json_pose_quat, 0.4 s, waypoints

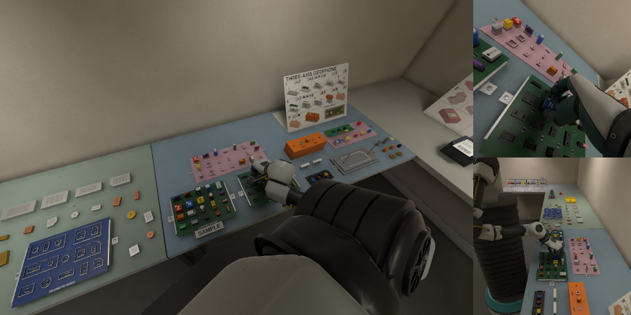R 309 -408 46, 2 -1 -100, 94 -34 2, 22, tips 15 29 124, 24 65 125, 6 65 125, -10 43 56, -22 42 51. Base. Head -41 52. Camera 46 -55 737, 47 -41 -78, -66 -75 0
{"arm": {"position": [0.309, -0.408, 0.046], "rotation": [0.010, 0.818, 0.575, 0.007], "gripper": 0.022, "thumb": [0.015, 0.029, 0.124], "index": [0.024, 0.065, 0.125], "middle": [0.006, 0.065, 0.125], "ring": [-0.010, 0.043, 0.056], "little": [-0.022, 0.042, 0.051]}, "base": [0.000, 0.000, 0.000], "head": [-0.720, 0.900]}

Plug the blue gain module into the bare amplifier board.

{"arm": {"position": [0.308, -0.407, 0.042], "rotation": [0.010, 0.815, 0.579, 0.007], "gripper": 0.007, "thumb": [0.016, 0.039, 0.122], "index": [0.023, 0.059, 0.124], "middle": [0.006, 0.060, 0.123]}}
